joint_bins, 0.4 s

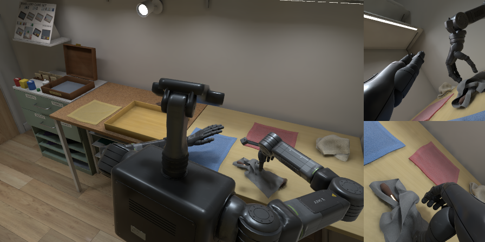R joints 87 35 -86 97 51 -66 56, 586 -104 813, 0 0 -100, 98 21 -1, 58, tips 15 11 124, 21 83 125, 4 83 126, -12 84 122, -28 86 109. L joints 45 46 -52 83 -2 39 59, 568 127 835, 44 -78 -44, -20 39 -90, 30, tips 56 -104 74, 27 -144 97, 4 -154 102, -17 -145 97, -40 -122 86. Torso joints 199. Base. Camera -337 -272 1602, 71 46 -54, 54 -84 -1

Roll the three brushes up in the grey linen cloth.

138 153 129 148 138 123 127 152 128 128 128 128 128 128 128 128 128 128 128 128 128 128 128 128 129 128 129 128 127 128 80 128 128 128 128 128 128 128 128 128 128 128 128 128 128 128 127 128 128 128
